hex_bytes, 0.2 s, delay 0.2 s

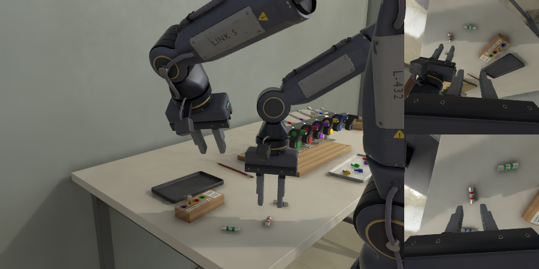R 148 341 682, 0 100 0, -95 0 32, 32. L 16 193 632, 25 84 48, -95 10 31, 30. Camera 391, -1 26 97, 100 3 0

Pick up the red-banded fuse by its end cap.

7FE8078607FD80D80EB517FC806802800800800BA5
